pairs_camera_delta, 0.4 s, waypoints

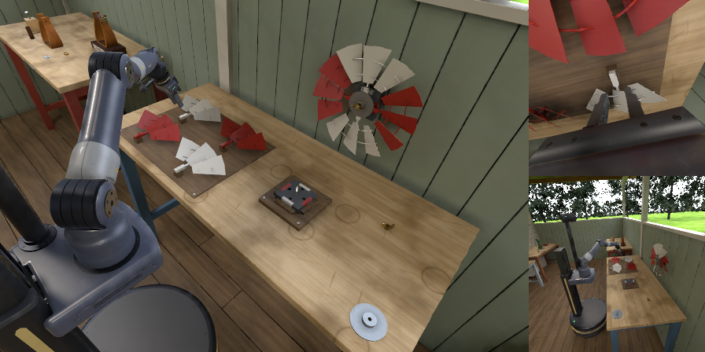R -370 -314 1319, 22 52 82, -74 -45 49, 31. Base. Camera 779, 4 -73 -68

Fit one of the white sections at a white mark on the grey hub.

position x=+5 y=+0 z=+7 rotation rx=+1.1 ry=+0.5 rz=+1.7
